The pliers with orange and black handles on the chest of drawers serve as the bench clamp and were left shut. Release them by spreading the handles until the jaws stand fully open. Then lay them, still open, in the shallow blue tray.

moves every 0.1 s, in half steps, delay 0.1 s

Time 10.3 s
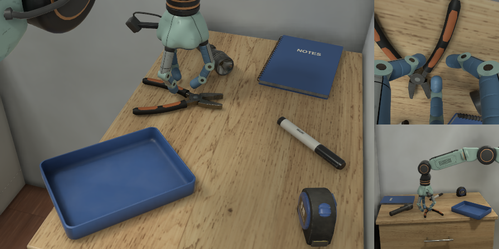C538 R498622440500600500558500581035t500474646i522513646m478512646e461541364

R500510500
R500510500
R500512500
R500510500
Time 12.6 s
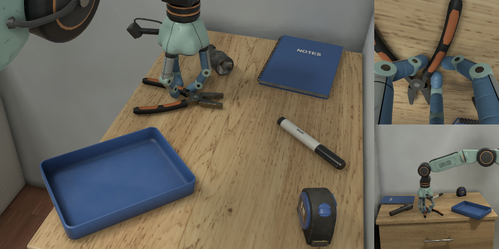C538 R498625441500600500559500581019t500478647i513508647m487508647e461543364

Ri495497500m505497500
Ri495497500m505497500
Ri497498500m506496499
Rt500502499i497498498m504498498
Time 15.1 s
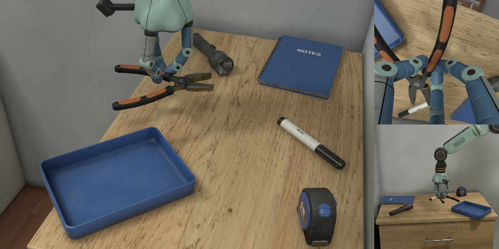C538 R489603417500600502548498588007t500479646i505503645m495504646e459497347

R467504408497484502500
R466504407497484502500i478484482
R467508408498484501500
R467514413498486501500
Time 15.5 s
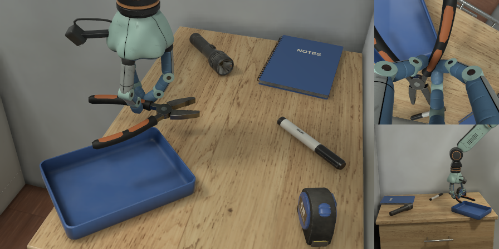C538 R482603397500600501536499593007t500479646i505503645m495504646e456484336

R472522426498490501500
R481528445498492501500
R489522471
R496508491
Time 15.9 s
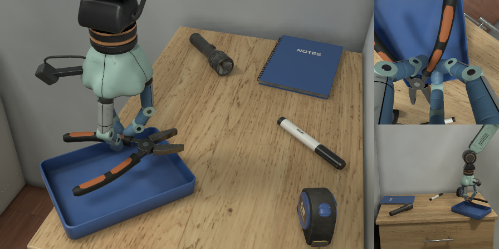C538 R476608381500600501528499596007t500479646i505503645m495504646e455478329

R499500498
R500498500497500500500
hold
hold
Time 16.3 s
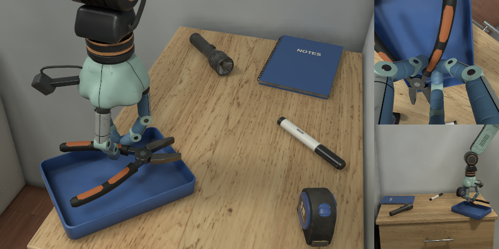C538 R475609380500600501527500596007t500479646i505503645m495504646e455479329

R500512500503502500500
R500526500507504500500
R500536500508504497500
R499542498508504497500t500524487i479484483
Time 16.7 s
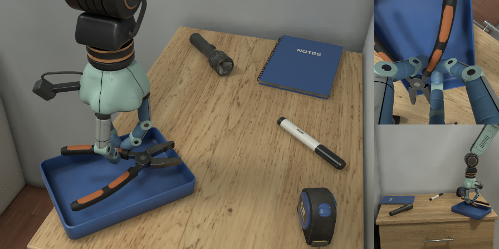C538 R475612380500600503529497596007t500479646i505503645m495504646e456480330

R499540498
R502532499
R500520503496500501500
R496514505494500502500
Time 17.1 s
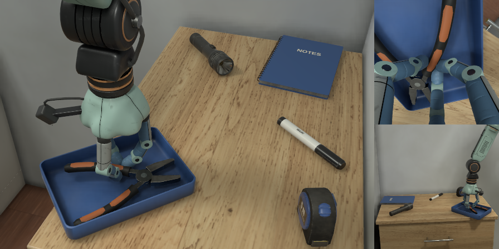C538 R476621380501600506530493595007t500479646i506503646m495504646e458484334

R496510505494500502500
R498508504494500502500
hold
hold
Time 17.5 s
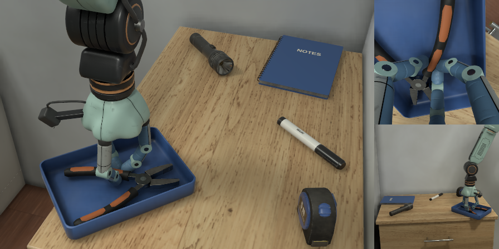C538 R475624381500600502531499595007t500480646i506503646m495504646e459487337

hold
Rt500512495i488491492m513491491
R500500500t500499500i499500500m501500500
Rt500498500i502501500m498501500
Rt500496500i503502500m497502500
Rt500493500i511506500m488506500
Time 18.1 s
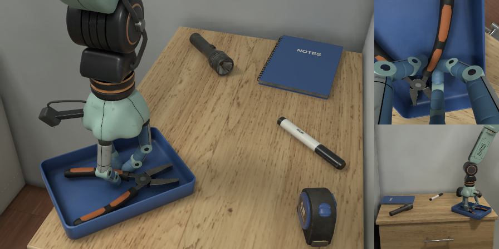C538 R475624381500600501530499595011t500477646i507505647m494506647e459487337

Rt500492500i512506500m487506500
Rt500492500i510505500m489505500
Rm494502500
R500494500t500497500
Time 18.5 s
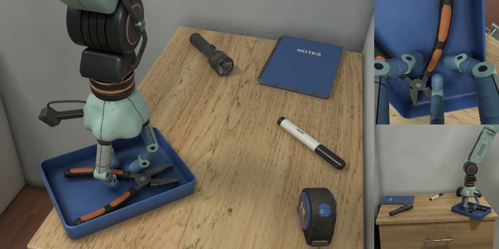C538 R475624381500600501530499595032t500469646i518510646m482511646e459487337

R500484500t500501500
R499464498t500505500
R499440498t500508500
R497422495t500508500
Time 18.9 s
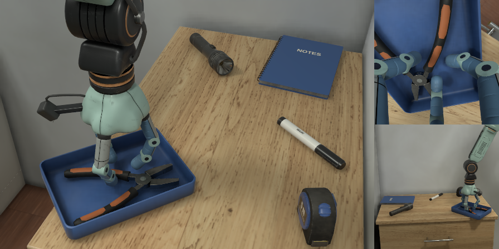C538 R475620381500600501530499595036t500469646i520511646m480512646e458484335

R493412490
R488414479
R479418463
R475434454
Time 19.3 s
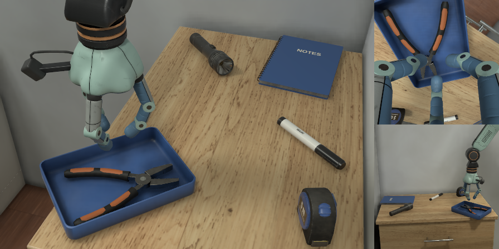C538 R473601378500600502530498595031t500476646i520511646m480512646e452473324

R475452454
R482474468
R491490487
hold
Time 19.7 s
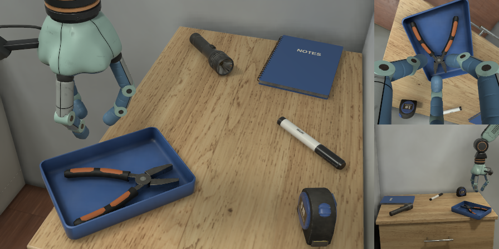C538 R468590369500600502530498595031t500477646i520511646m480512646e445465312

hold
hold
hold
hold
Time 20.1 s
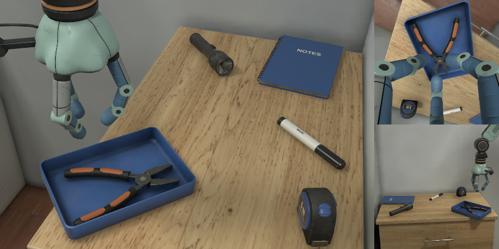C538 R468590369500600501530499595031t500477646i520511646m480512646e445465311

hold
hold
hold
hold
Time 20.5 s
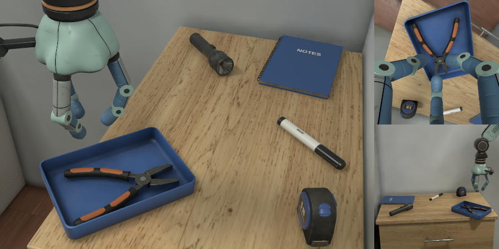C538 R468590369500600501530499595031t500477646i520511646m480512646e445465311

hold
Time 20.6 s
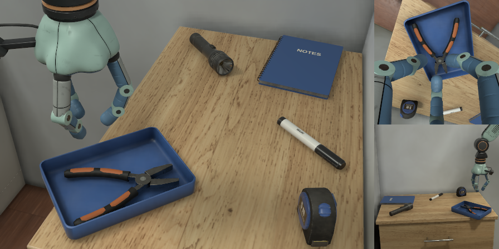C538 R468590369500600501530499595031t500477646i520511646m480512646e445465311

hold
hold
hold
hold
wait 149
done
